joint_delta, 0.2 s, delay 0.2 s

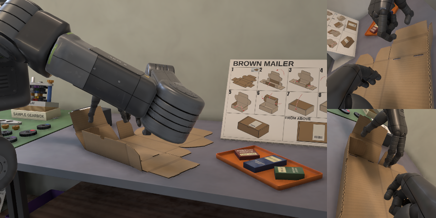R joints 43 50 -55 112 72 -52 -12, 422 -114 99, 4 13 -99, 48 87 14, 29, tips 16 16 108, 16 76 107, 6 43 74, -10 40 65, -21 39 59. L joints 73 43 -89 108 67 -45 12, 441 65 106, 1 -3 -100, -53 85 -3, 96, tips 15 16 121, 21 -106 124, 4 -106 125, -12 -107 122, -28 -104 103. Torso joints 335. Base. Camera -356 -944 427, 71 67 -22, 68 -73 -4

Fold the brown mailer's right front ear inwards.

R374559555638260542815499t501502499i500500500m500501500r500500501l500500501 L419470472451356546601500t500496502i500500500m500500500r499501500l500499500 B500500500
